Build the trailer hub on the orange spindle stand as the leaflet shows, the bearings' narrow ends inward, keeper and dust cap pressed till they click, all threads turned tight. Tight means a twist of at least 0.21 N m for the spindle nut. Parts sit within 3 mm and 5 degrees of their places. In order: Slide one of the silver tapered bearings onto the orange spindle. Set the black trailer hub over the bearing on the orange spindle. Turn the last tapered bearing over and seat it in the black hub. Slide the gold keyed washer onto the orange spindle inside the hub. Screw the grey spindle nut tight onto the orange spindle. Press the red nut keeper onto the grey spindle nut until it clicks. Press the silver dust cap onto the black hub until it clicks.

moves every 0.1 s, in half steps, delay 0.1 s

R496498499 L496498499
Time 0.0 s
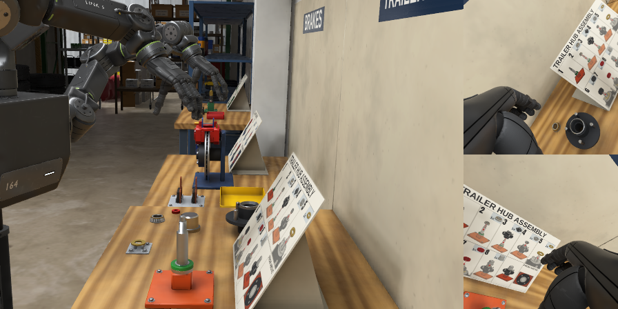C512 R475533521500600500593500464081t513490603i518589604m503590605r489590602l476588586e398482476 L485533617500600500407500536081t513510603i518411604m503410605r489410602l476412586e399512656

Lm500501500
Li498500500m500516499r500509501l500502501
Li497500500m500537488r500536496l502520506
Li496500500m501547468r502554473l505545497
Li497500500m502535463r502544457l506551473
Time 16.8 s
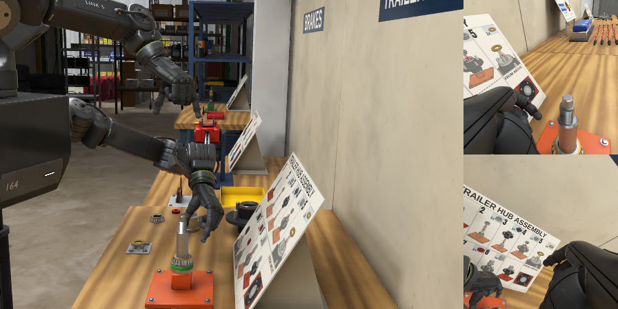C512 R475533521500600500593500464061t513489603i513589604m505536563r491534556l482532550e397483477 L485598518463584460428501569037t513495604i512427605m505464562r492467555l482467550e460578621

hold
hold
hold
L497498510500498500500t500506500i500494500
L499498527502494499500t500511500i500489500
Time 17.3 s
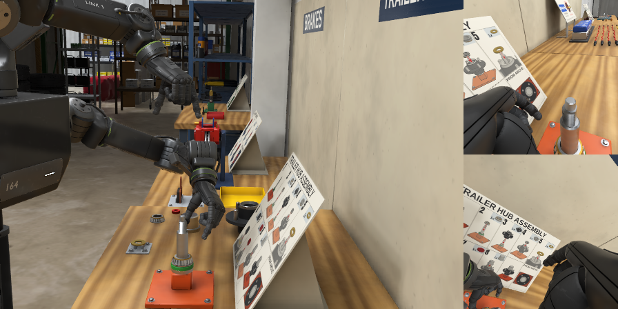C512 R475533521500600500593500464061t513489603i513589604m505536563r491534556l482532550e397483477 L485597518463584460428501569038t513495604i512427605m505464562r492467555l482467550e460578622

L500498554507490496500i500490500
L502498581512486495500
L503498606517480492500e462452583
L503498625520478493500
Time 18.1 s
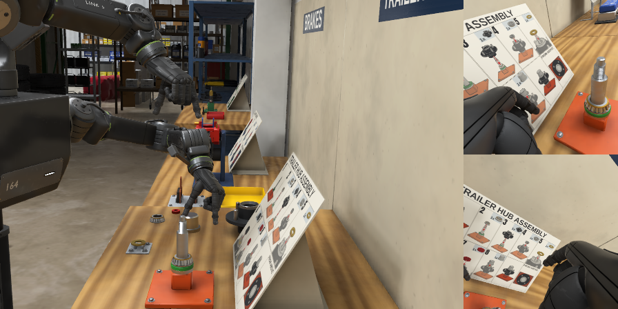C512 R475533521500600500593500464061t513489603i513589604m505536563r491534556l482532550e397482476 L487597549476591467416498554054t513506604i512415605m505464562r492467555l482467550e445563646

L507498638523474492500
L514496638523474492500
L522498636523474492500
L536498631523474492500
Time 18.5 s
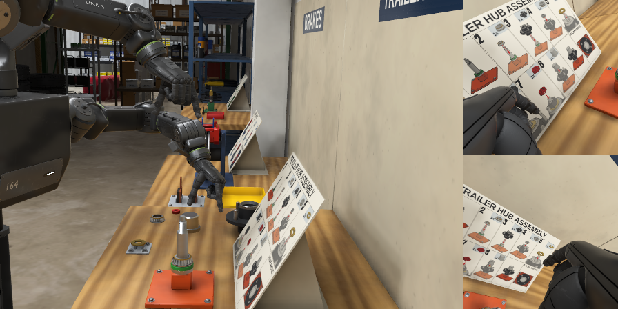C512 R475533521500600500593500464061t513489603i513589604m505536563r491534556l482532550e398483476 L489597571485596475409496541054t513506604i512415605m505464562r491467555l482467550e433550656

L550498625525474492500
L564498618525472490500
L579498609525472490500
L589498602523472490500
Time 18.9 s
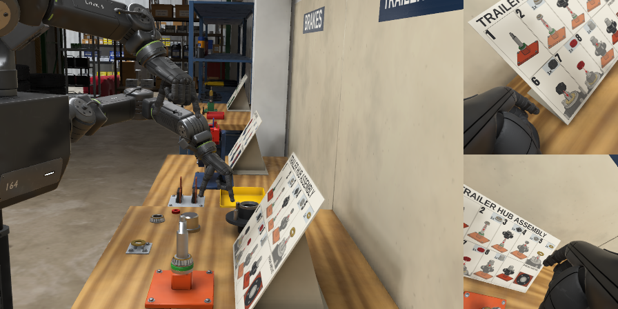C512 R475533521500600500593500464061t513489603i513589604m505536563r491534556l482532550e398483476 L498597591492599486404496526054t513506604i512415605m505464562r492467555l482467550e427543659

L593500588521474491500
L588500575519478490500
L571500554517482492500
L551498536512488495500
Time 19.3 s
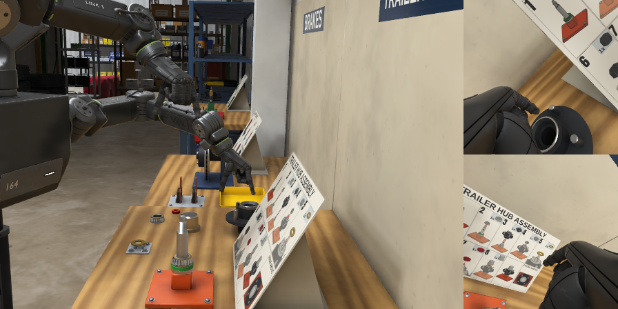C512 R475533521500600500593500464061t513489603i513589604m505536563r491534556l482532550e397483476 L513598606498600496401499513054t513506604i512415605m505464562r492467555l482467550e431548657

L528498518507492496500
L513498507
hold
hold
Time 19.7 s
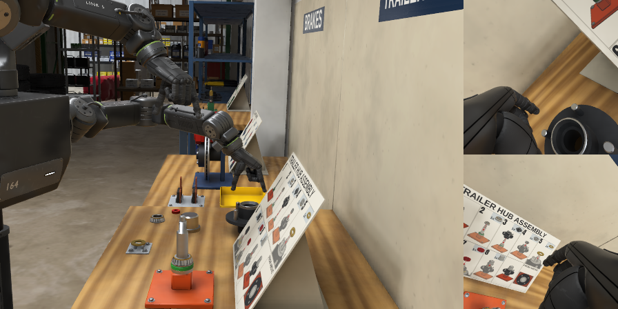C512 R475533521500600500593500464061t513489603i513589604m505536563r491534556l482532550e397482476 L518598610500600500400500509054t513506604i512415605m505464562r491467555l482467550e433550656

hold
L498508493
L499520489
L498538483
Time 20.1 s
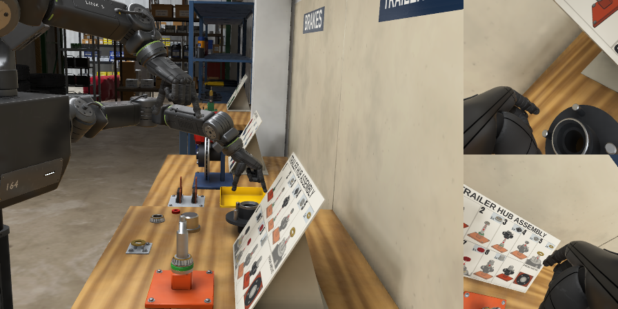C512 R475533521500600500593500464061t513489603i513589604m505536563r491534556l482532550e397482476 L518599609500600500400500508054t513506604i512415605m505464562r492467555l482467550e433550656

L499554481
L498560483
L499556489
L497546495
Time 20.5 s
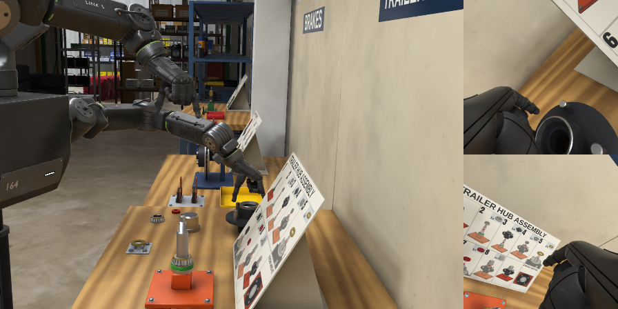C512 R475533521500600500593500464061t513489603i513589604m505536563r491534556l482532550e397483476 L518608607500600500400500508054t513506604i512415605m505464562r492467555l482467550e435554655

L497536497
L497524497
hold
hold
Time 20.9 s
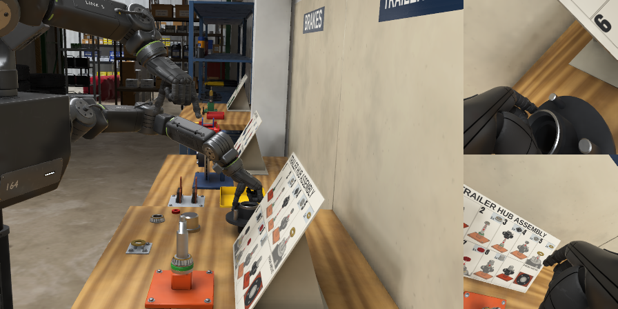C512 R475533521500600500593500464061t513489603i513589604m505536563r491534556l482532550e397482476 L518613606500600500400500508054t513506604i512415605m505464562r492467555l482467550e436555654

hold
hold
Lt500497500i500502500
Lt500494500i500504500
Li500504500
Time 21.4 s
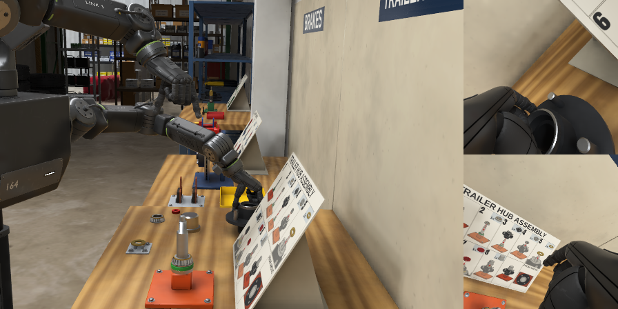C512 R475533521500600500593500464061t513489603i513589604m505536563r491534556l482532550e397482476 L518613606500600500400500508050t513503605i512418606m505464562r492467555l482467550e436555654

Lt500495500i500504500
Lt500495500i500504500
Lt500495500i500504500
Lt499500500i500504500
Li500504500
Lt500499500i500499500
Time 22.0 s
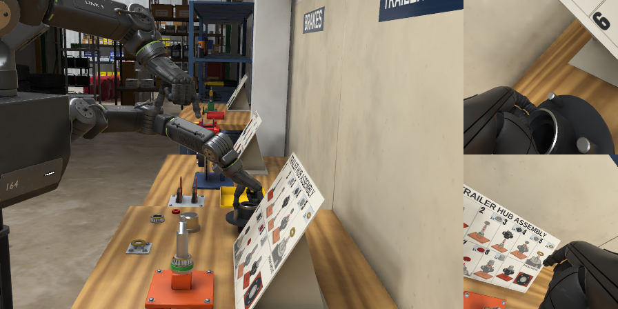C512 R475533521500600500593500464061t513489603i513589604m505536563r491534556l482532550e397482476 L518613606500600500400500508043t512500604i512425605m505463562r492467555l482467550e436555654

Lt501481500i501515500m500500499r500499499l501500499
Lt502465495i503532495m500500497r500500498l501500498
Lt503454489i504543488r500500497
Li504542488m500500497l500500498
L494498498i502543487m500500497r500500498l500500498
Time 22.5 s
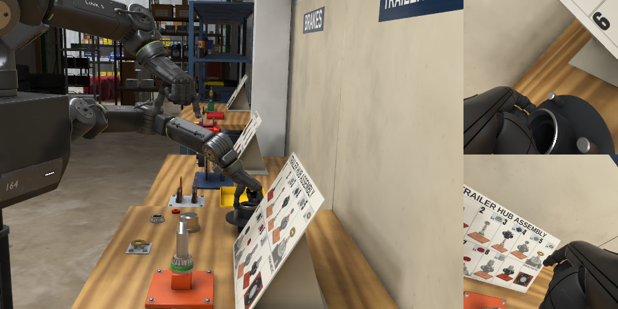C512 R475533521500600500593500464061t513489603i513589604m505536563r491534556l482532550e397482476 L518613607500600500400500508039t513496605i515427606m505463560r492467553l482467548e436555654

L488498497t503456488i499543486r500500498
L480498499t505456488m500500497r500500498l501500498
L469498500
L456498501t506461489m500500498r500500498l500499498
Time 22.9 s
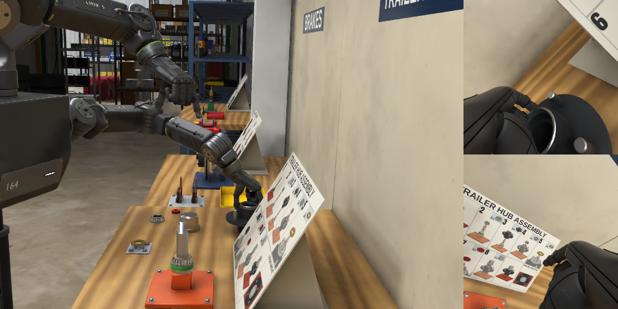C512 R475533521499600500593501464061t513489603i513589604m505536563r491534556l482532550e397482476 L517613606500600500400500508036t511491605i515422605m505463556r492467551l482467546e435554655

L446496500t506464490i502548488m500500498r500499498
L445496498
L449496497i502551487m500499498r500499499l500499498
L459496498i500552485r500499499
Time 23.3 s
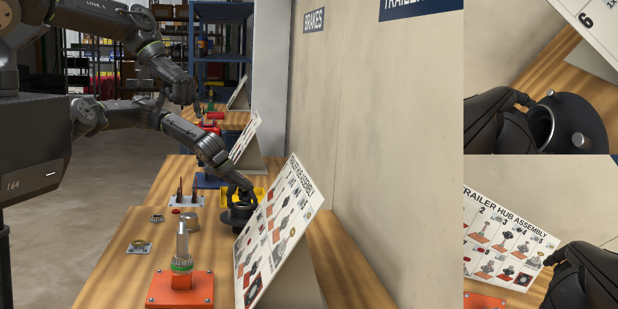C512 R475533521500600500593500464061t513489603i513589604m505536563r491534556l482532550e397482476 L510613607500600500400500508035t512489605i518420605m505463554r492466549l482466544e431549657

L471496499t507466490i500552486
L482496499i502550487r500499499
L488496499
hold
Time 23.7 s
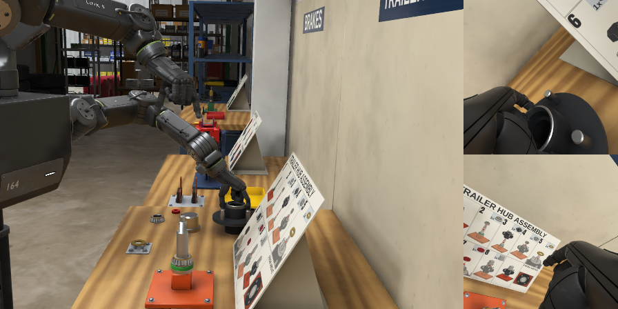C512 R475533521499600500593500464061t513489603i513589604m505536563r491534556l482532550e397482476 L506613607500600500400500508036t515490605i510421604m505462553r492465547l482465543e429547658

hold
Lt502465490i508550488r499499499
hold
Lt500473494i506539494r500499500
Lt500491499i501514501r501500500
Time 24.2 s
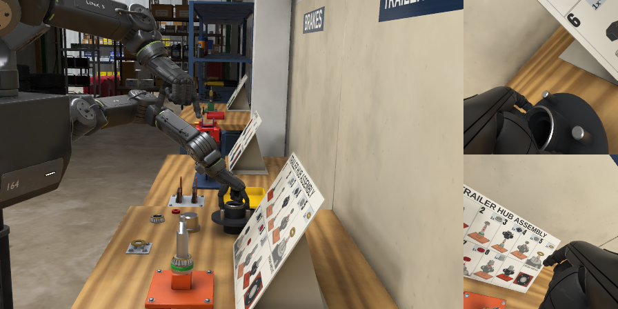C512 R475533521500600500593500464061t513489603i513589604m505536563r491534556l482532550e397482476 L506613607500600500400500508036t516490605i510421604m505462553r491464547l482465543e429547658

Lt500501500i499499500
Li499498500r500501500
Lt501501500i500498500
Lt501502500i500499500
